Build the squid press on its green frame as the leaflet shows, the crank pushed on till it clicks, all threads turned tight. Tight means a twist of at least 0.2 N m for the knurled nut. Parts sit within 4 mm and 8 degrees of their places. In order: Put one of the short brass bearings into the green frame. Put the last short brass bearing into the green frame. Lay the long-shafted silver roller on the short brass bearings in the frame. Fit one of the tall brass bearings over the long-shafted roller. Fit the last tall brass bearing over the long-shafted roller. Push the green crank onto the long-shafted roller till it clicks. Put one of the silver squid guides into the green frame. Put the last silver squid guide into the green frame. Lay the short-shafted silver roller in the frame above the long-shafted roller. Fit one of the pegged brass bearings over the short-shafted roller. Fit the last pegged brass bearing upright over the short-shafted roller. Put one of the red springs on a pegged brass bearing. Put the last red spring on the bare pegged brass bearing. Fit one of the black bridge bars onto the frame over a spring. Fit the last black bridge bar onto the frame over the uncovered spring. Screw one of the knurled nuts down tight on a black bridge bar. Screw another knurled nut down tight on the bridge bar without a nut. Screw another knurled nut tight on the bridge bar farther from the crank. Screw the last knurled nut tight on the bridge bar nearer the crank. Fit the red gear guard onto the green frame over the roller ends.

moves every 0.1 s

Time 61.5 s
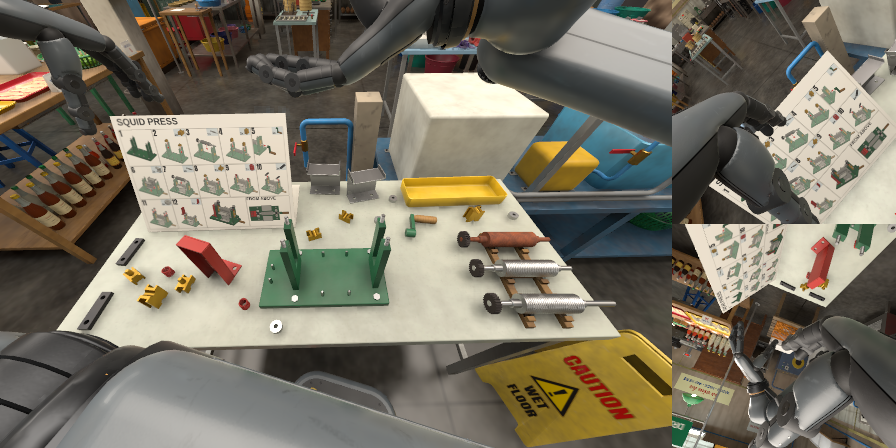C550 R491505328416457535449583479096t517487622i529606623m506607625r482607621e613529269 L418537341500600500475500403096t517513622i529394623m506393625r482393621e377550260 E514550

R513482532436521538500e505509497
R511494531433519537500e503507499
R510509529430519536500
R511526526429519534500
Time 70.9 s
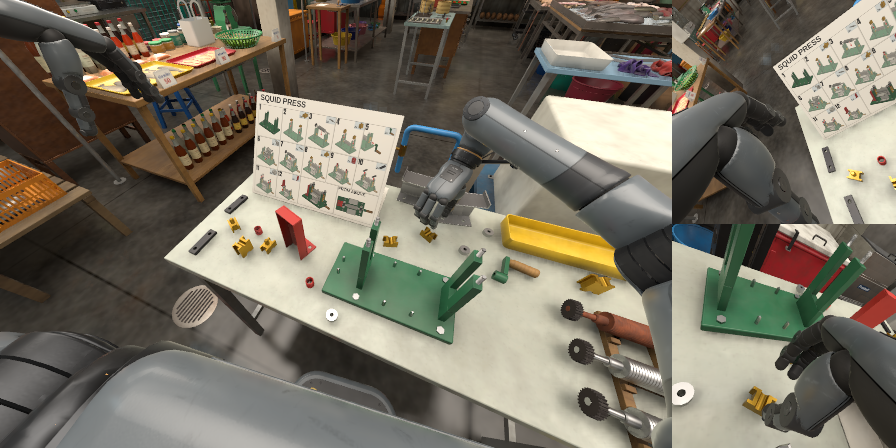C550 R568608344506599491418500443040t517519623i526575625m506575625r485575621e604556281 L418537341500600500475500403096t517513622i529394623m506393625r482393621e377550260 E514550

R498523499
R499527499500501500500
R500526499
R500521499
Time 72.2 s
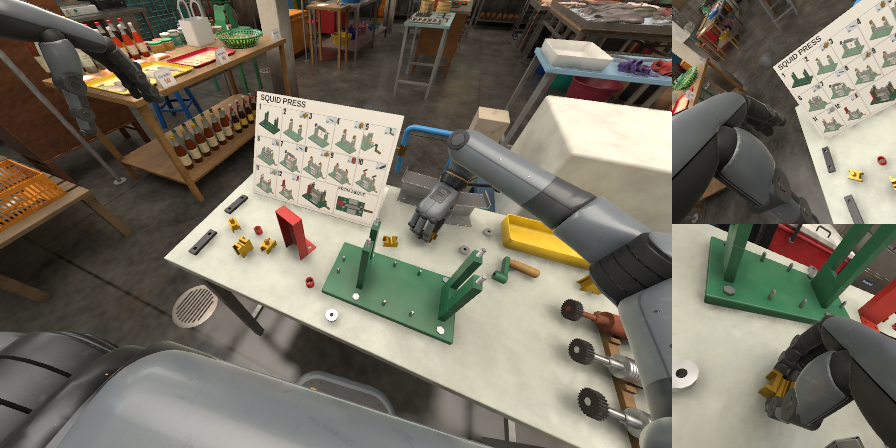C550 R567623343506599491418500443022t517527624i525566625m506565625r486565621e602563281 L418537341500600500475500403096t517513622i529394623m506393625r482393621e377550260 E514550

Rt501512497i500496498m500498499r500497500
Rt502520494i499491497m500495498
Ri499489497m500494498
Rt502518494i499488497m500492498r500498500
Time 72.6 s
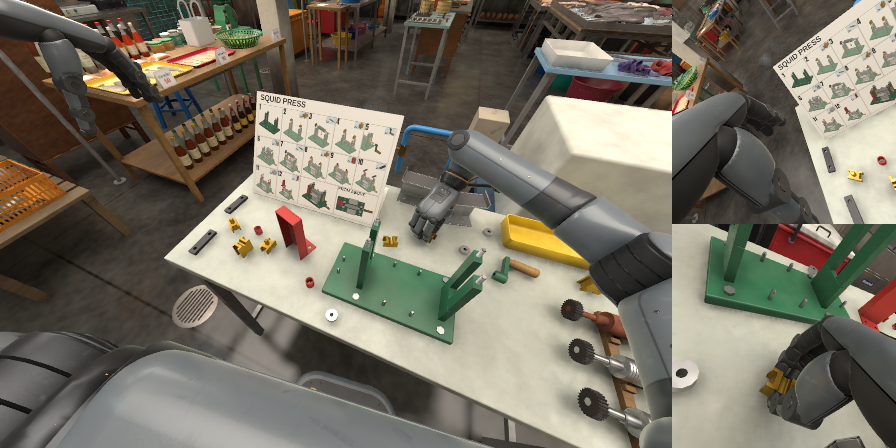C550 R567623343506599491418500443018t517531623i525566624m506566624r486563621e602563281 L418537341500600500475500403096t517513622i529394623m506393625r482393621e377550260 E514550

Ri499487497m500491497
Rt502518494r500498500
hold
R499495500
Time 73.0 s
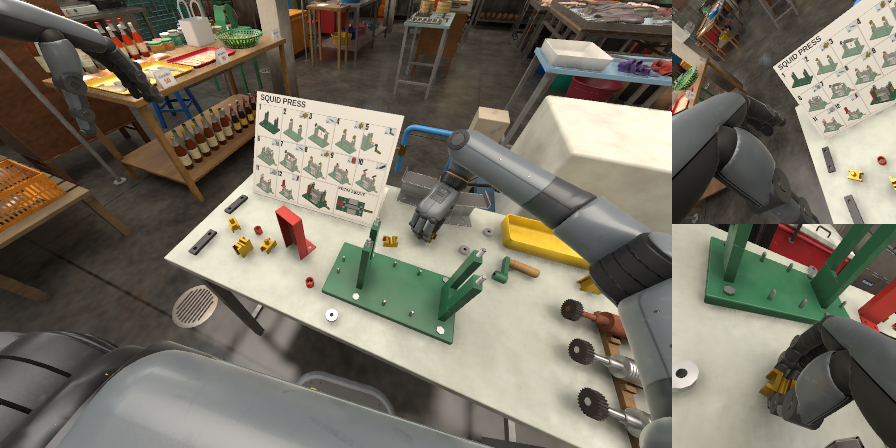C550 R567623343506599491418500443018t516531623i525565624m506566624r486561621e602563281 L418537341500600500475500403096t517513622i529394623m506393625r482393621e377550260 E514550

R499485499e503491501
R496473497500502500500e507487498
R491462494500505500500e511485494
R484459489500509501500e515483490
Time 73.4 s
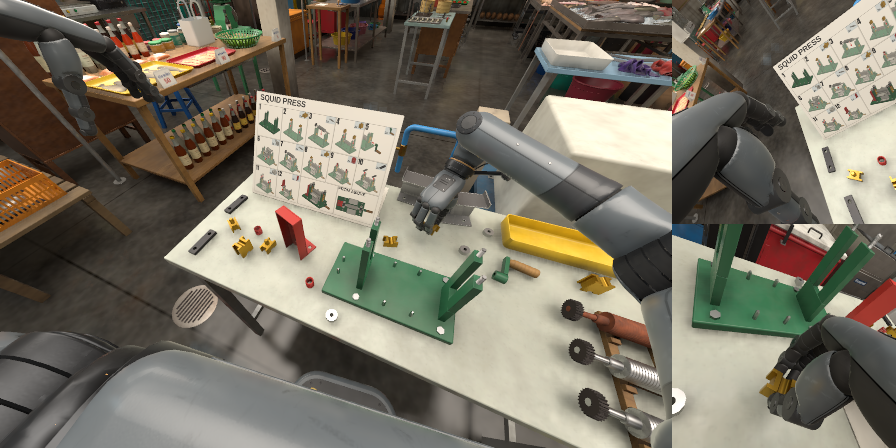C550 R565613342506599491416500446018t516531623i525565624m506566624r486560621e605559279 L418537341500600500475500403096t517513622i529394623m506393625r482393621e377550260 E514550

R477460484500514500500
R473462481500518500500
R471463480500519501500
R470464480500519501500
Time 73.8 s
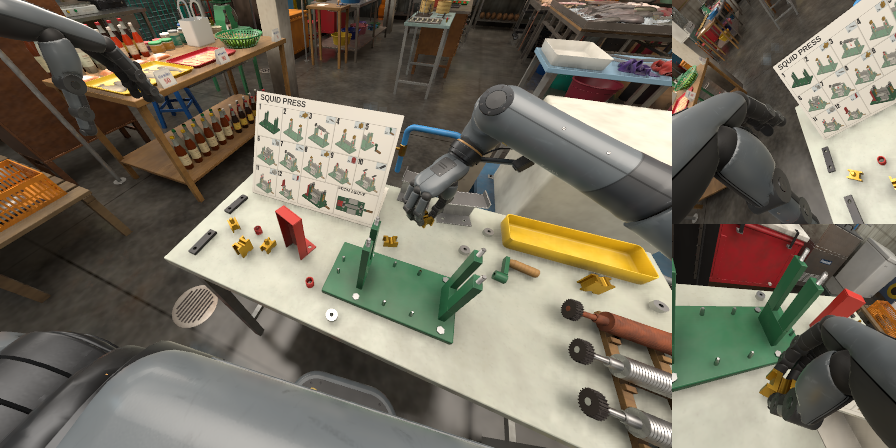C550 R552594334503599490404500471018t516531623i525565624m506566624r486560621e613552272 L418537341500600500475500403096t517513622i529394623m506393625r482393621e377550260 E514550

R469464480499518501500
R470463480499518501500
R470463480500518501500e509480487
R470463479500519500500e507477488
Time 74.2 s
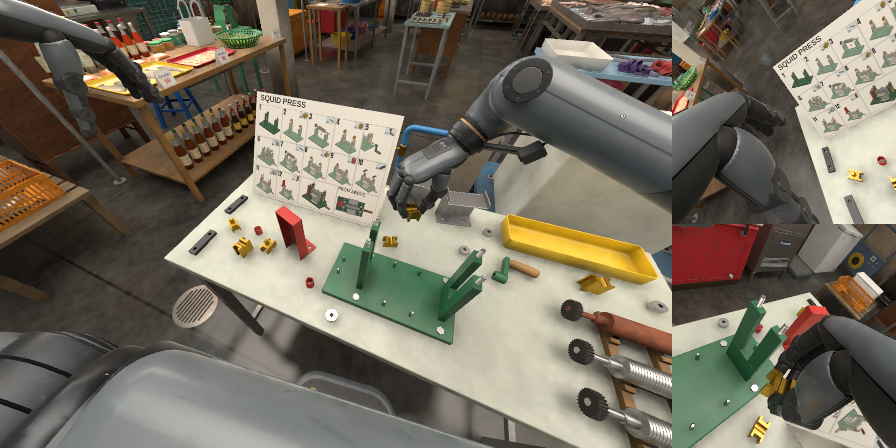C550 R541581326501599490400500494018t516531623i525565624m506566624r486560621e618545266 L418537341500600500475500403096t517513622i529394623m506393625r482393621e377550260 E514550

R470464480500519500500t504519493e504478491
R470464480499518501500e502478492
R470463480499518501500e500477494
R472471481500518501500
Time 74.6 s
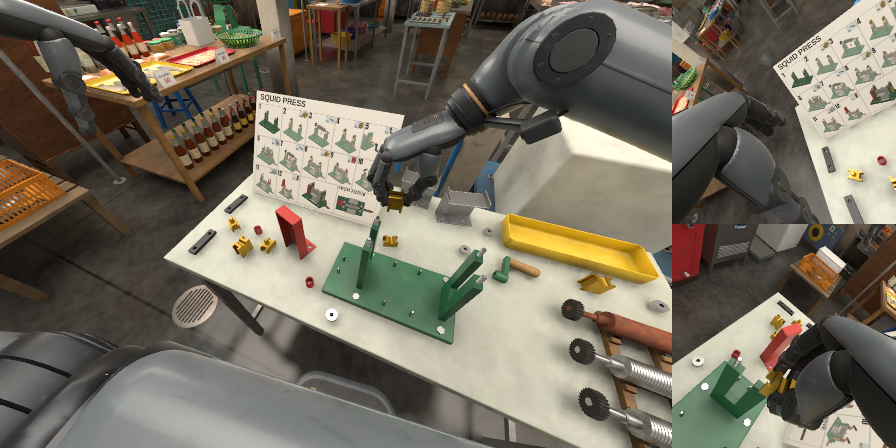C550 R528564317498599489402501522018t517531623i525565624m506565624r486560621e619535263 L418537341500600500475500403096t517513622i529394623m506393625r482393621e377550260 E514550

R475483483500517501500
R481503487500513500500
R489527493
R496537497
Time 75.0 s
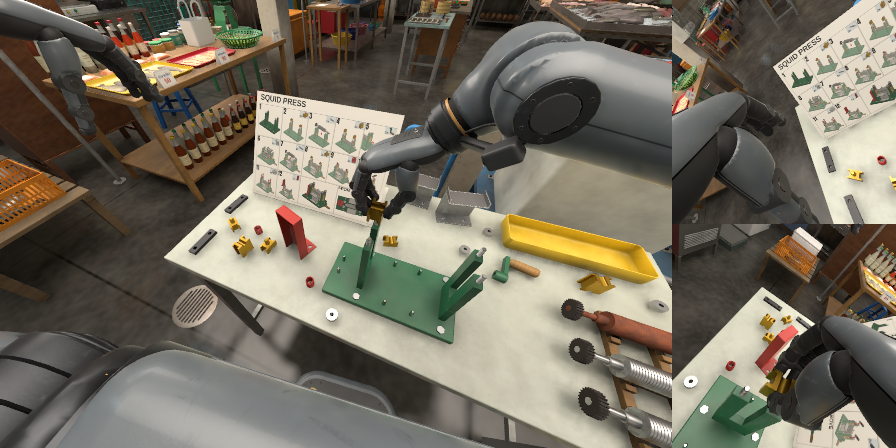C550 R519568312497599490408501539018t517531623i525565624m506565624r486560621e619532262 L418537341500600500475500403096t517513622i529394623m506393625r482393621e378550260 E514550

R500531499
R501518500
R500507499
hold
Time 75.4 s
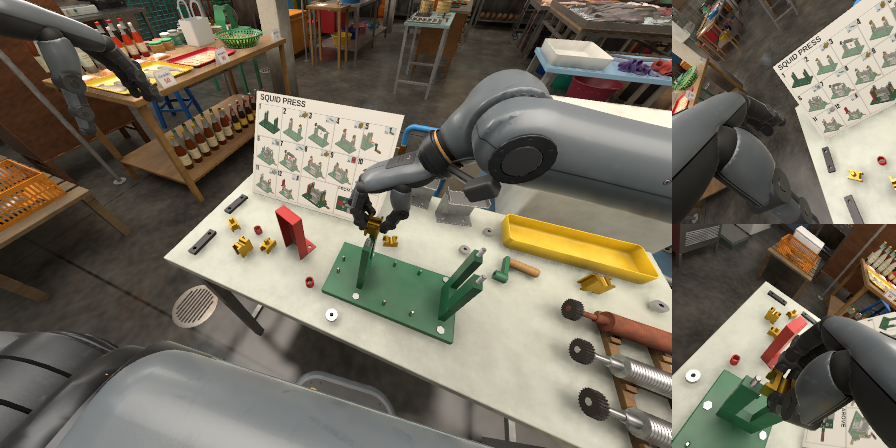C550 R519575312496599490408500539018t517531623i525565624m506565624r486560621e620536261 L418537341500600500475500403096t517513622i529394623m506393625r482393621e377550260 E514550

hold
hold
R501502501499500502500t502518494
R502506501498499503500e502501497
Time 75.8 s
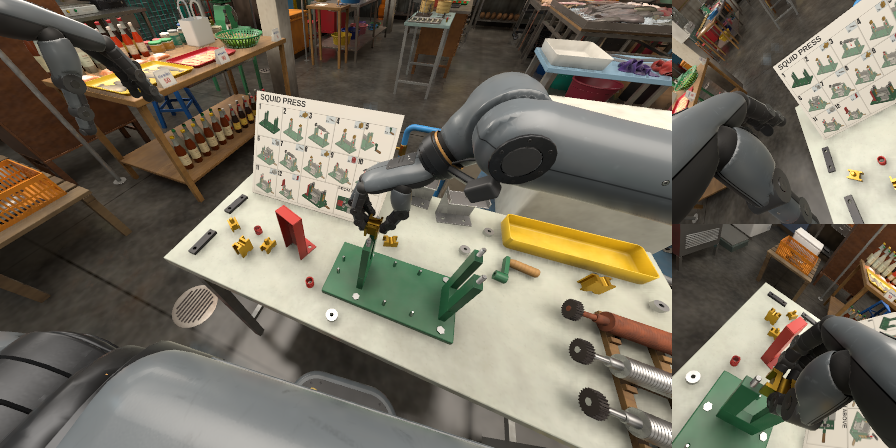C550 R519575312494599489408499539018t517531623i525565624m506565624r486560621e620536261 L418537341500600500475500403096t517513622i529394623m506393625r482393621e377550260 E514550

R501508501e502502498
R500507500
R500507500
R500506500
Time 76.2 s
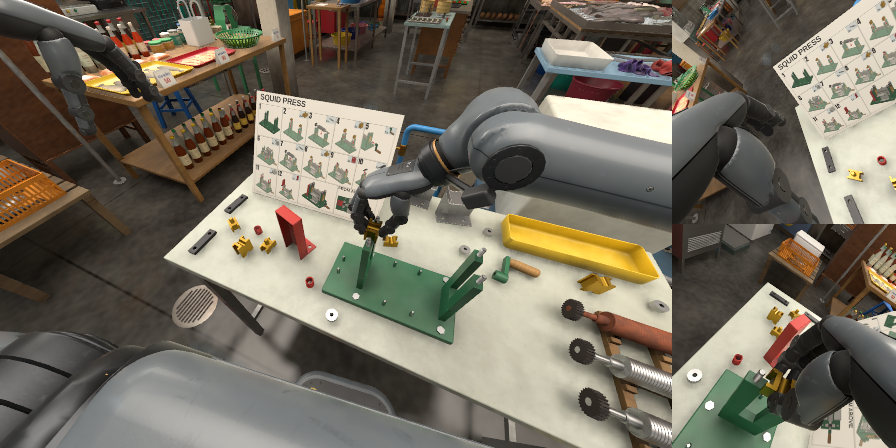C550 R519579312494599488408499538018t517531623i525565624m506565624r486560621e620537261 L418537341500600500475500403096t517513622i529394623m506393625r482393621e377550260 E514550

hold
hold
hold
R500510499
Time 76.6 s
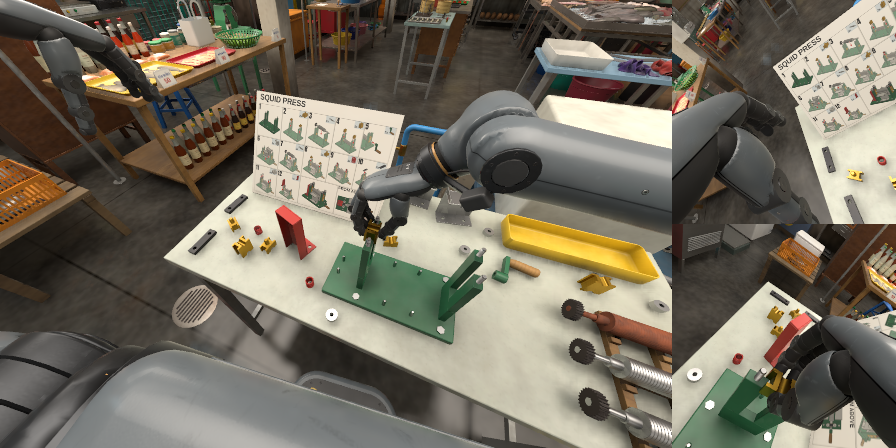C550 R519579312494599489408498538018t517531623i525565624m506565624r486560621e620538261 L418537341500600500475500403096t517513622i529394623m506393625r482393621e377550260 E514550

R500519499499500501500
R501518501493500503500m500491496r500498499
R502512503487500505500
R502510503484500507500
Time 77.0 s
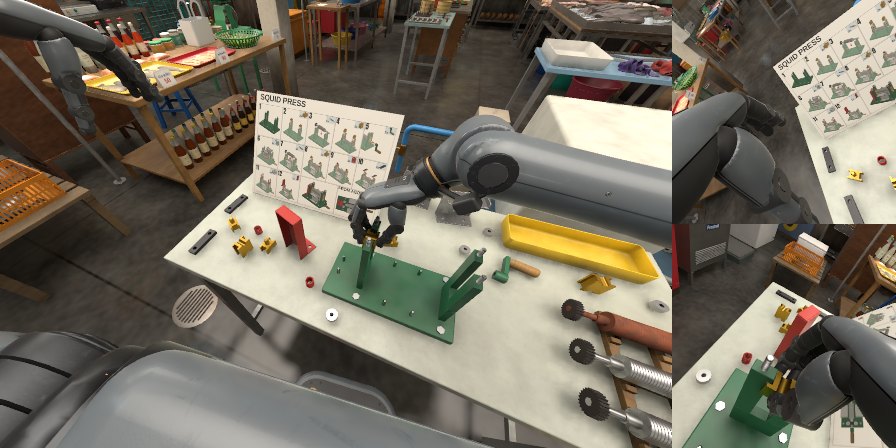C550 R519586312490597479408499538018t517531623i525565624m506565624r486560621e620542262 L418537341500600500475500403096t517513622i529394623m506393625r482393621e377550260 E514550

R502510503483500507500
R502511503483500507500
R502512503483500507500e495516508
R502513502483500507500e494515508
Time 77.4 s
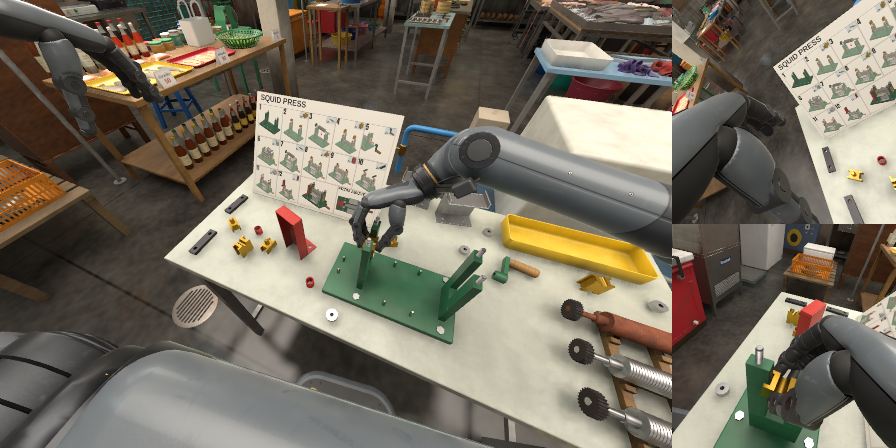C550 R519591312479585453408498538018t517530623i525565624m506565623r486560621e618550266 L418537341500600500475500403096t517513622i529394623m506393625r482393621e377550260 E514550

R502513502483500507500e493518508
R502514502483500507500e492520508
R502517502484500506500e492520507
R501526501490500504500e494516505
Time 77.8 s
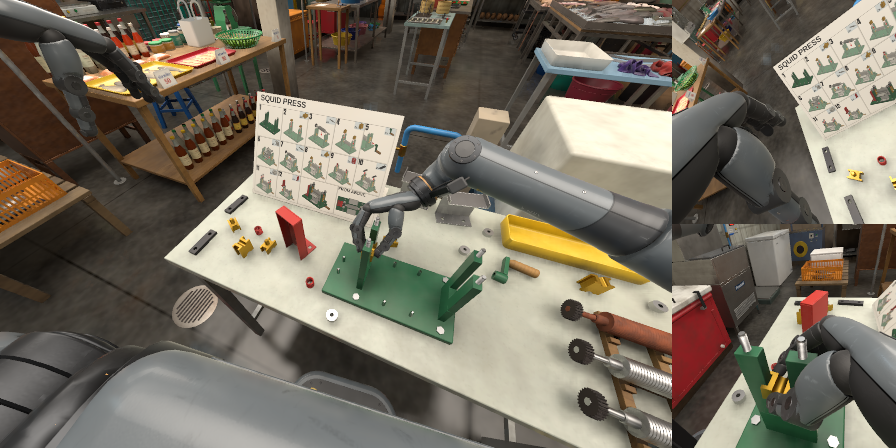C550 R519596313471570435408498538018t518530623i525565625m506564623r486560621e615557269 L418537341500600500475500403096t517513622i529394623m506393625r482393621e377550260 E514550

R501532500496500501500i499488496m500493498r500497499e496514502
R501528499
R501519499
R501510499
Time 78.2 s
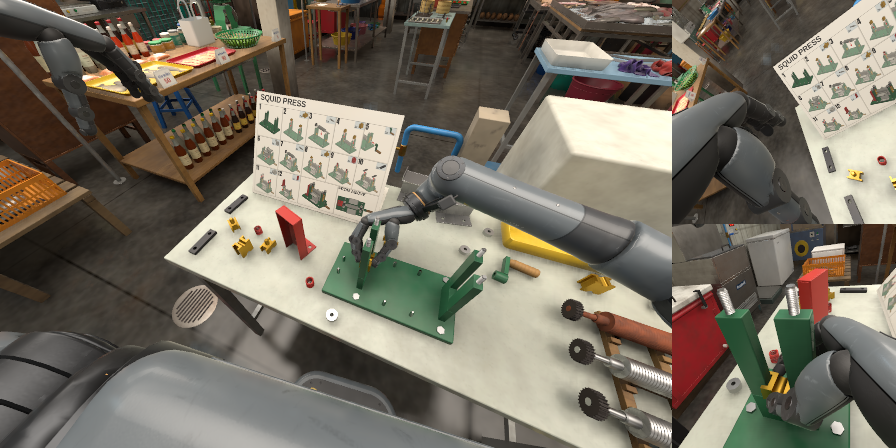C550 R519606313471569434408498538018t518530623i525565624m506565623r486560621e613562270 L418537341500600500475500403096t517513622i529394623m506393625r482393621e377550260 E514550

hold
hold
R500500500500500500500
hold
hold
hold
R500500500
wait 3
Rt501518494
Rt500509498i500494498m500497499r500499500
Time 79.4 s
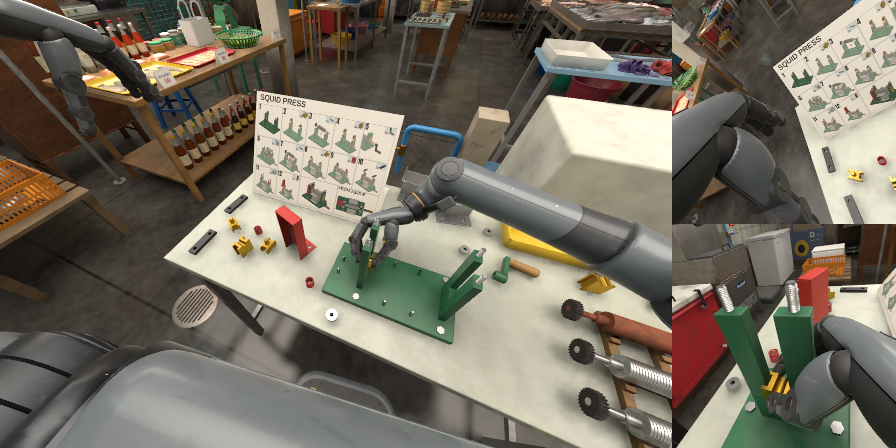C550 R519606313471569434408498538018t518530623i525565624m506565623r486560621e613562270 L418537341500600500475500403096t517513622i529394623m506393625r482393621e377550260 E514550

Rt501500500i500501500m500500501r500501500
Rt500499500m500501500
Rt500499500i500502500m500502500r500502500
Rt500499500i500502500m500502500r500502500
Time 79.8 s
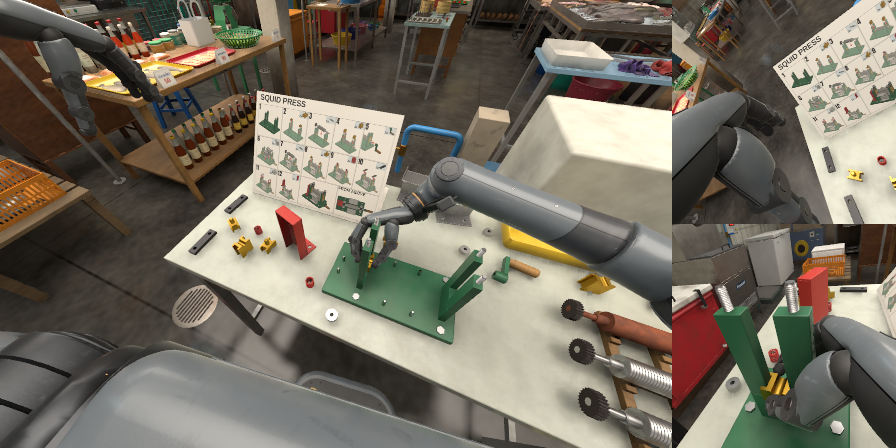C550 R519606313471569434408498538022t518528623i525566625m506566624r486561621e613562270 L418537341500600500475500403096t517513622i529394623m506393625r482393621e377550260 E514550

Rt500497500i500503500m500503500r500504500
Ri500503500m500503500
Rt500497500m500501500r500505500
Rt500498500m500501500r499507500
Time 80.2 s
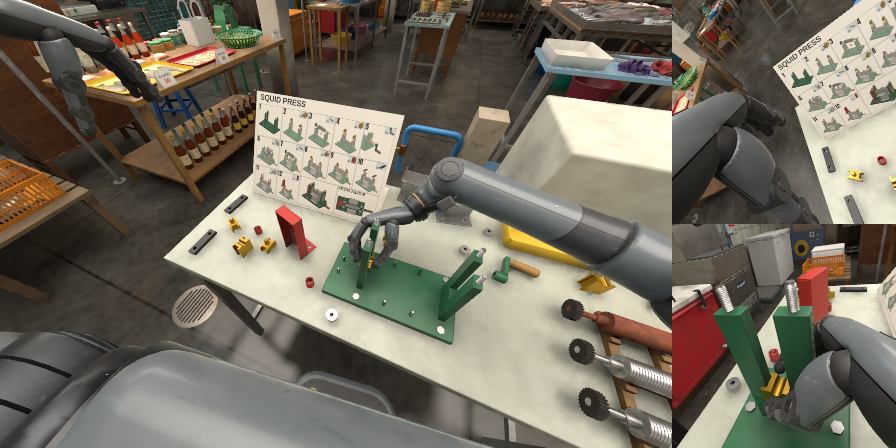C550 R519606313471569434408498538028t517525623i526570624m506569624r486565621e613562270 L418537341500600500475500403096t517513622i529394623m506393625r482393621e377550260 E514550

Rt500498500i500501500
R500494500m500502501
R501485499
R501475499502500499500
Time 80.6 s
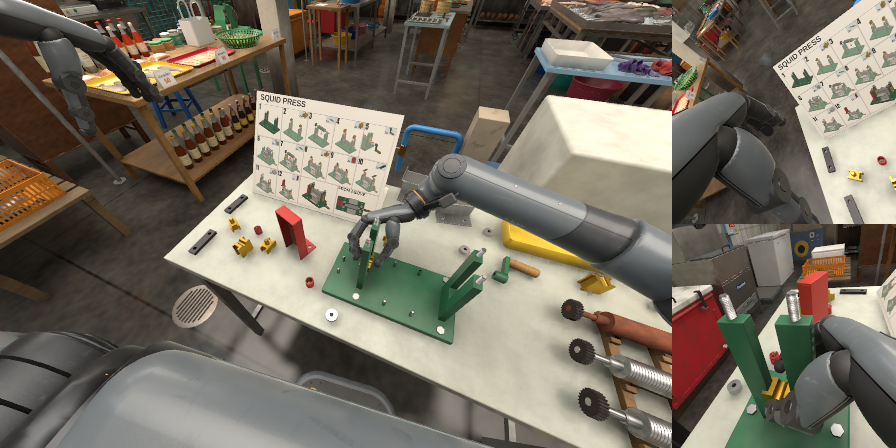C550 R519603313471569434408498538031t517523623i526571625m506571624r485571621e614561269 L418537341500600500475500403096t517513622i529394623m506393625r482393621e377550260 E514550

R500468499504500498500
R499468498509500496500
R499474498513500494500
R499477497516500494500e508475492
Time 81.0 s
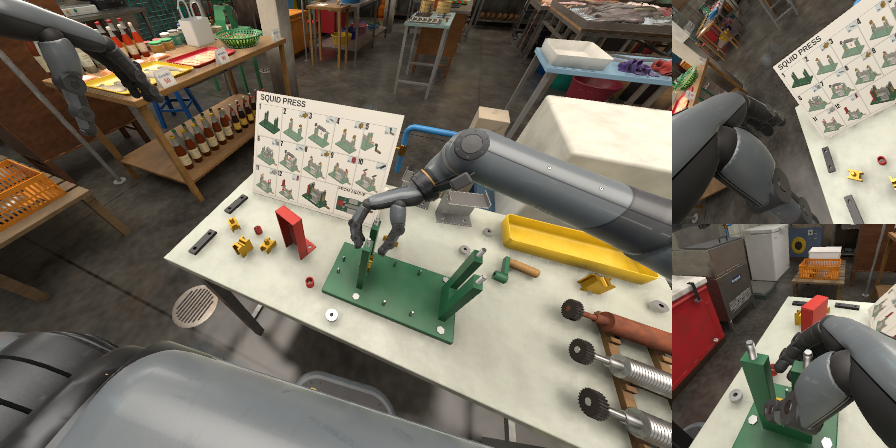C550 R519591312475578443408499538031t517523623i526571625m506571625r485571621e616553268 L418537341500600500475500403096t517513622i529394623m506393625r482393621e377550260 E514550

R499479497517501494500e508474492
R499480497517501493500
R499480497517500493500
R499479497517500493500
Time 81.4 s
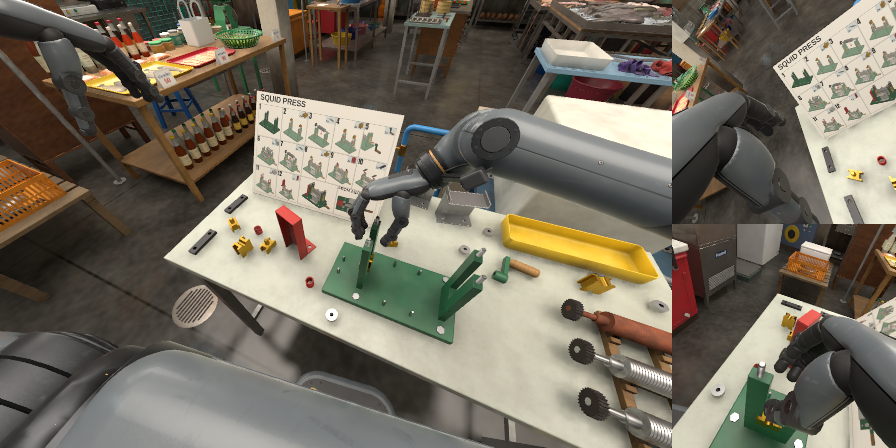C550 R519582312484592465408498538031t517523623i526571625m506571625r485571621e619543264 L418537341500600500475500403096t517513622i529394623m506393625r482393621e377550260 E514550

R499480497517500493500
R499476498515500494500
R499469498511500495500
R501462500507500497500e498481497
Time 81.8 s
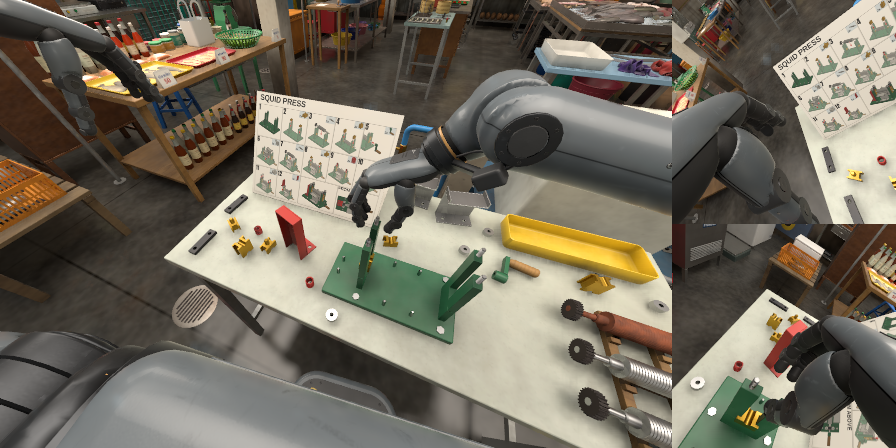C550 R519572312492599486408498538031t517523623i526571625m506571625r485571621e620535261 L418537341500600500475500403096t517513622i529394623m506393625r482393621e377550260 E514550

R504455504t499499500i500501500m500501500r500501500e496481499
R506463506501495500500t499496500i500504500m500504500r500503500
R505482505501488499500r500503500
R505498505502483499500m500502500
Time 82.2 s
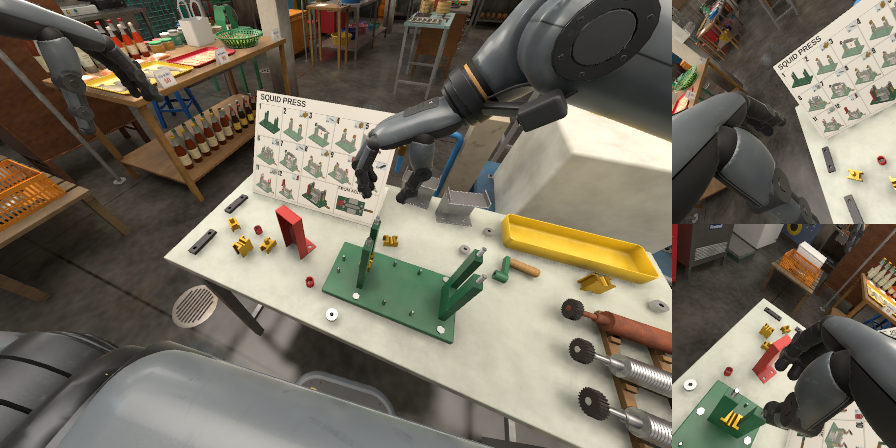C550 R521557314495599490405498531037t517520623i526574625m506574625r485574621e618531263 L418537341500600500475500403096t517513622i529394623m506393625r482393621e377550260 E514550

R506504506503482499500
R507506507503482499500
R508508507503482500500
R508510507503482500500
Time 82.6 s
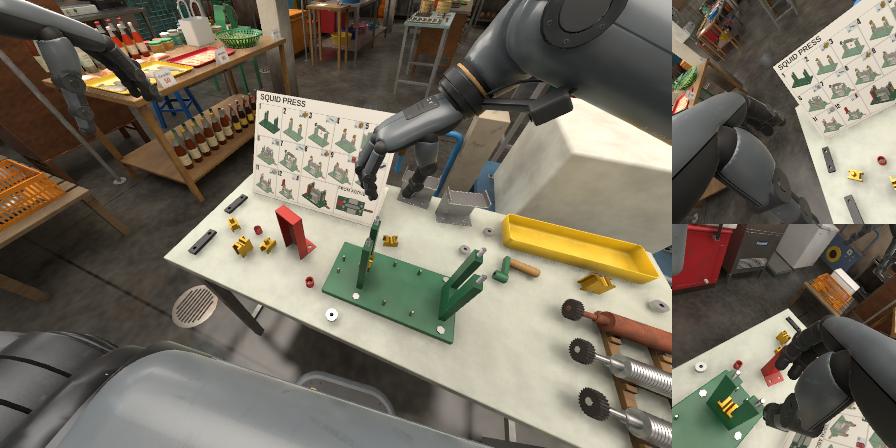C550 R524559316498600493400498507039t516519623i526575625m506575625r485574621e616535267 L418537341500600500475500403096t517513622i529394623m506393625r482393621e377550260 E514550

R509510508503482500500e495508509
R509511508503482500500
R508511507503482500500
R509511508504482500500
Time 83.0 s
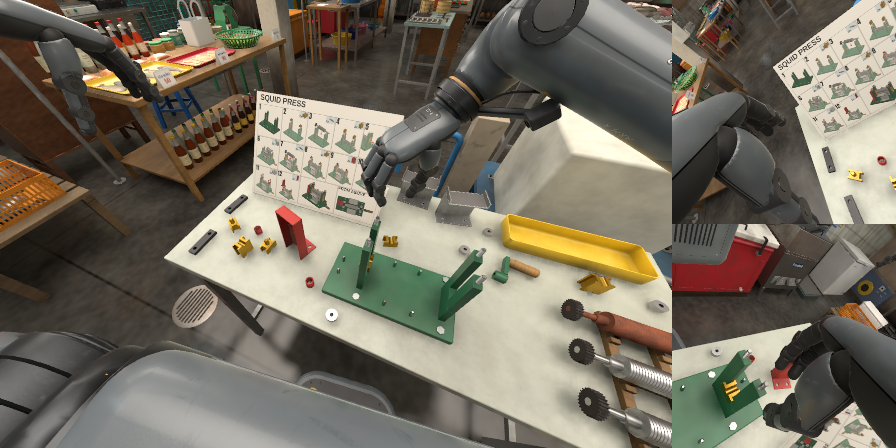C550 R528565320498600498403498476039t516519623i526575625m506575625r485574621e613540271 L418537341500600500475500403096t517513622i529394623m506393625r482393621e377550260 E514550

R509511508504482501500
R509511508503482501500
R509511508503482501500
R509511508503482501500
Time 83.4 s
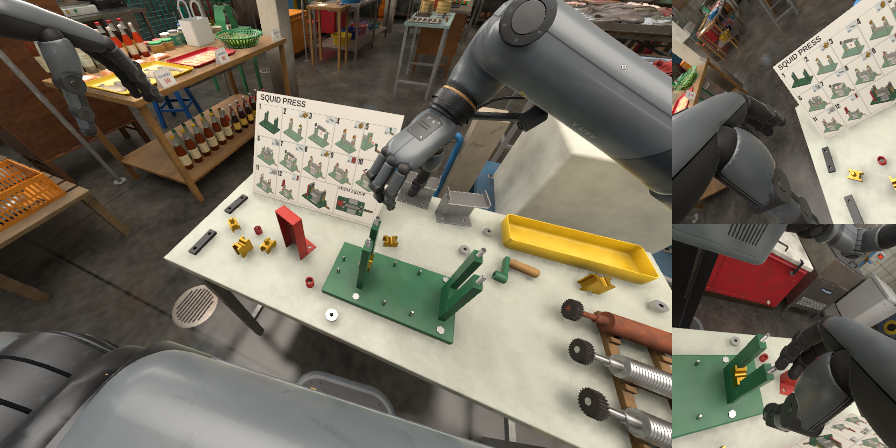C550 R531569323497600502411498454039t516519623i526575625m506574625r485574621e610544275 L418537341500600500475500403096t517513622i529394623m506393625r482393621e377550260 E514550

R509511507503482501500e493505507
R509511508503482501500e492504508
R509511508503482502500e493505509
R509511508502483502500
